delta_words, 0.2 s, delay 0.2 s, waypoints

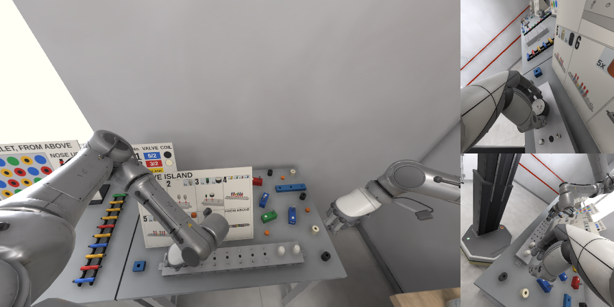R 334 564 266, 1 100 0, -98 1 -19, 19, tips 16 33 134, 26 68 136, 7 67 135, -11 43 71. L -160 714 223, 0 100 0, 97 0 22, 35, tips 14 -24 134, 26 -76 136, 5 -74 135, -11 -47 60. Base. Head 11 43. Camera 768, 0 69 73, 100 0 0

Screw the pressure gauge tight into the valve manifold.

R right 0 tipaway 0 open 1t500500500i501500500m500500500r500500500 L left 5 up 23 away 4 tipaway 0 open 11t499504500i500495500m501492500r500503506
